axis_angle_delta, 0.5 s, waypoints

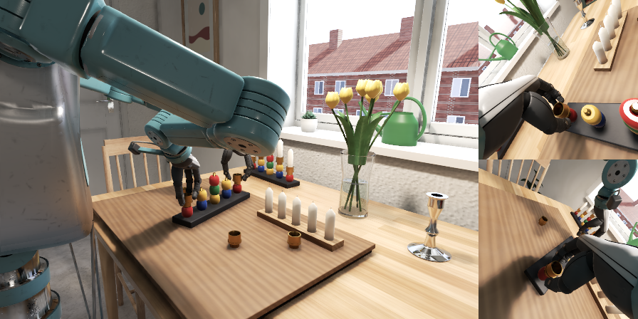R 382 -18 97, 0 0 -100, 84 55 0, 35, tips 16 22 124, 24 71 126, 7 71 125. L 602 54 96, -1 0 -100, -85 53 1, 34, tips 14 -22 124, 24 -71 125, 6 -72 125. Base. Camera 19 -706 374, 60 77 -23, 79 -62 0

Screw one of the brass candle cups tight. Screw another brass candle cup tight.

right position: -0.1 0.0 0.0; rotation: 0.00 0.01 1.00 47.3; gripper: 3.5; thumb: 0.0 0.0 0.0; index: 0.0 0.0 0.0; middle: 0.0 0.0 0.0
left position: 0.2 0.0 0.1; rotation: 0.00 -0.01 1.00 48.1; gripper: 3.5; thumb: 0.0 0.0 0.0; index: 0.0 0.0 0.0; middle: 0.0 0.0 0.0
base: 0.0 0.0 0.0
